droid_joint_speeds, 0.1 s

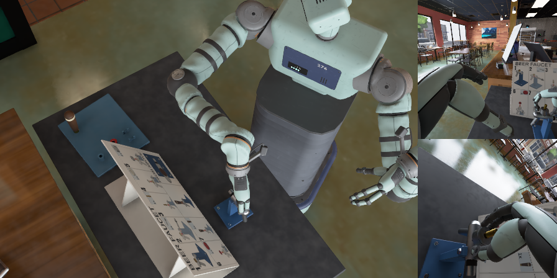R joints 87 35 -55 89 88 -89 60, 574 14 143, 0 -1 -100, 82 57 -1, 35, tips 12 15 104, 20 63 105, 5 64 105. L joints 52 37 34 127 118 -137 107, 457 267 332, 29 -73 -62, -95 -16 -26, 81, tips 13 10 103, 18 -89 104, 3 -89 105. Torso joints 213. Base. Camera 1080 175 1522, -41 -22 -89, -50 86 2

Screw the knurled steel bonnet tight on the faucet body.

[-0.08, -0.22, 0.42, -0.81, 1.31, -0.08, -2.80, 0.57, 0.000, 0.000, 0.000, 0.000, 0.000, 0.000, 0.000, 0.000, 0.000, 0.00, 0.00, 0.00, 0.00, 0.00, 0.00, 0.00, 0.00, 0.000, 0.000, 0.000, 0.000, 0.000, 0.000, 0.000, 0.000, 0.000, 0.000, 0.000, 0.000, 0.00]
